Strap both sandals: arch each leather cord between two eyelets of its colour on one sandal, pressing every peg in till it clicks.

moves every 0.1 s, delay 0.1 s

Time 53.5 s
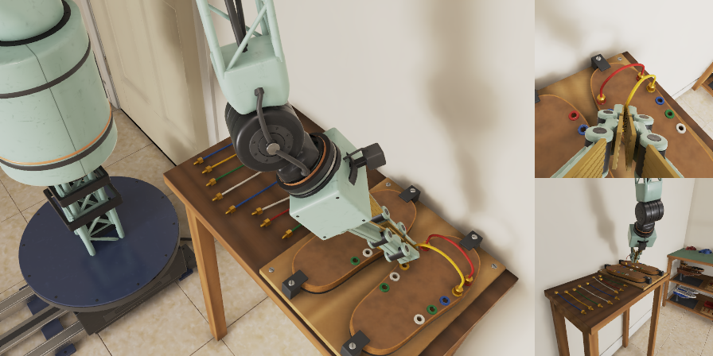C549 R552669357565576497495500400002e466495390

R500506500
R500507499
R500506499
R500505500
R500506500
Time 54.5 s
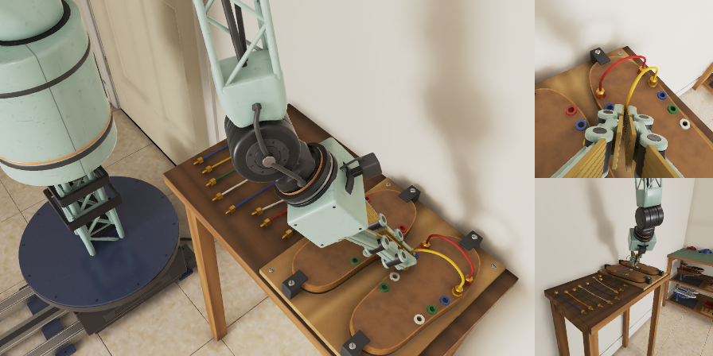C549 R552673357566575497495499400002e468498387

R503511500
R503511500
hold
hold
R502505500
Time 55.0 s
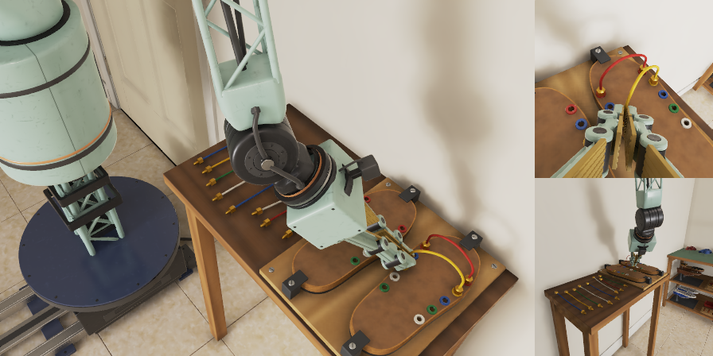C549 R552674357566575497496500400002e468499387

R501500500
R500498500
R500498500
hold
hold
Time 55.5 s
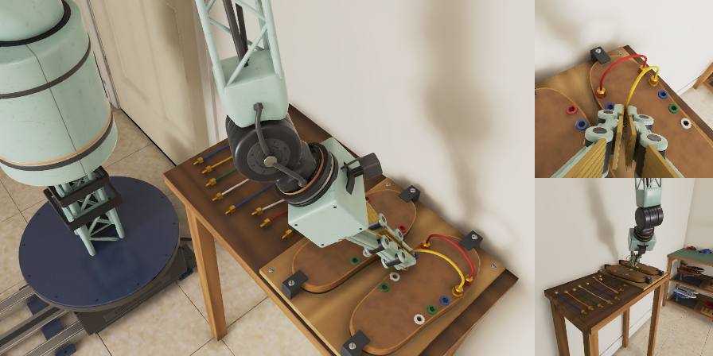C549 R552673357565576497495500400002e468498388

hold
R500501499
R500502499500500500510
R500502500500500500507
R500502500
hold
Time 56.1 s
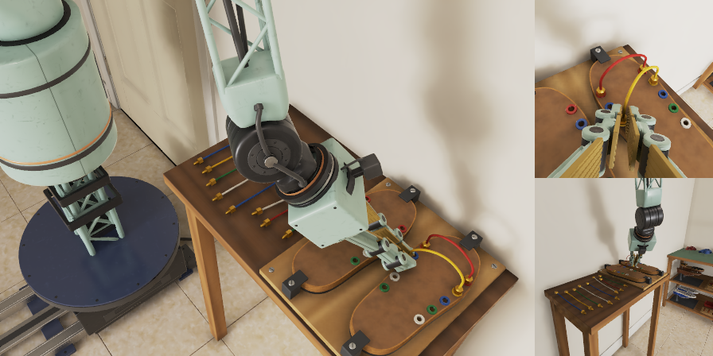C549 R552674357565576497496500400012e468498388

R499500500
R495494502500499499500
R489490505500498499500
R483490514500495498500
R479493525501492496500
